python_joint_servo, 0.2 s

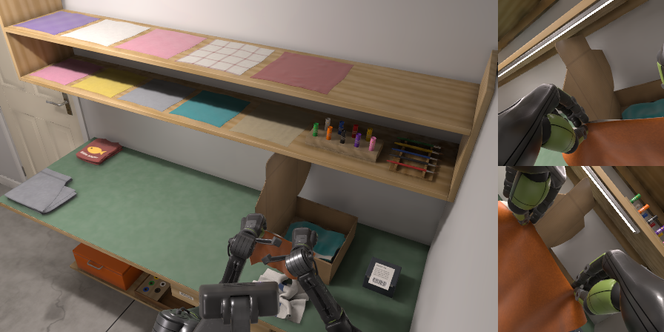R joints 59 -1 -43 109 4 -96 25, 543 39 327, 52 -1 -85, 80 37 48, 0, tips 16 48 121, 22 58 126, 4 50 123, -12 49 122, -28 51 109. L joints 44 2 -12 125 -15 -104 26, 540 187 332, 53 -1 -85, -79 -35 -49, 1, tips 13 -43 122, 21 -59 125, 4 -59 125, -13 -54 122, -28 -55 109. Torso joints 440. Base. Camera -448 -264 1384, 73 37 -58, 46 -89 0
right.servo_j([1.035, -0.016, -0.747, 1.895, 0.062, -1.672, 0.428])
right.gripper.move(0.000)
right.move_thumb(0.016, 0.048, 0.121)
right.move_index(0.022, 0.058, 0.126)
right.move_middle(0.004, 0.050, 0.123)
right.move_ring(-0.012, 0.049, 0.122)
right.move_little(-0.028, 0.051, 0.109)
left.servo_j([0.772, 0.040, -0.212, 2.185, -0.253, -1.817, 0.456])
left.gripper.move(0.001)
left.move_thumb(0.013, -0.043, 0.122)
left.move_index(0.021, -0.059, 0.125)
left.move_middle(0.004, -0.059, 0.125)
left.move_ring(-0.013, -0.054, 0.122)
left.move_little(-0.028, -0.055, 0.109)
torso.move(0.440)
base.move(0.000, 0.000, 0.000)

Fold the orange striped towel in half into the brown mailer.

right.servo_j([1.036, -0.018, -0.748, 1.893, 0.060, -1.672, 0.428])
right.move_thumb(0.017, 0.058, 0.117)
right.move_index(0.020, 0.043, 0.121)
right.move_middle(0.004, 0.049, 0.122)
left.servo_j([0.771, 0.041, -0.207, 2.186, -0.250, -1.816, 0.455])
left.gripper.move(0.000)
left.move_thumb(0.018, -0.054, 0.117)
left.move_index(0.020, -0.049, 0.121)
left.move_middle(0.004, -0.054, 0.123)
base.move(0.000, -0.024, 0.000)
